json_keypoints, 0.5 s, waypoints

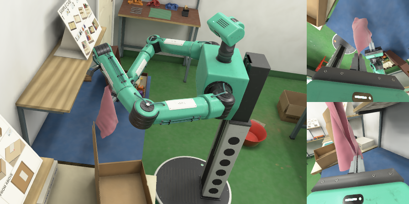R 622 68 967, 39 91 -15, 92 -40 1, 2. L 596 133 1142, -22 -16 -96, 58 -81 0, 2. Base. Camera 417 1350 2007, -3 -79 -61, -99 -6 13
{"right": {"points": [575.0, -40.7, 984.4, 612.4, 72.5, 966.8, 632.4, 63.8, 967.0]}, "left": {"points": [621.8, 151.4, 1258.0, 602.2, 123.8, 1142.4, 589.5, 141.5, 1142.3]}, "base": [0.0, 0.0, 0.000]}

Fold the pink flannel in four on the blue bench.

{"right": {"points": [552.1, -51.7, 987.9, 599.5, 57.9, 971.4, 619.5, 46.9, 971.7]}, "left": {"points": [620.4, 151.3, 1251.2, 593.2, 130.0, 1135.7, 586.1, 151.7, 1135.6]}}
